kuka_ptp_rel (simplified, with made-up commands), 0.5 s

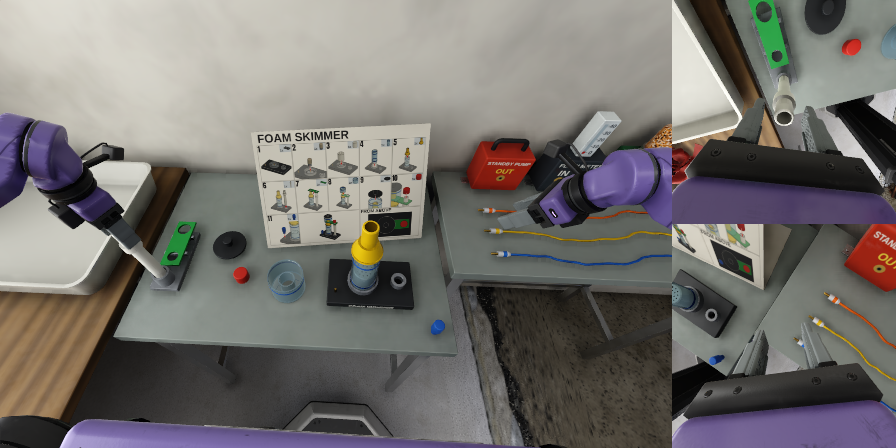R joints 132 79 42 108 87 65 -39, 526 -345 205, 35 31 -88, 68 -73 2, 48. L joints 147 86 35 109 58 111 -42, 431 439 213, 0 0 -100, -46 -89 0, 53. Torso joints 763. Base. Head 3 53. Camera 124 4 690, 59 3 -80, 5 -100 0

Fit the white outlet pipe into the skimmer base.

L: PTP_REL {A1 -0.72, A2 0.08, A3 -0.49, A4 0.03, A5 0.30, A6 -1.58, A7 0.74}
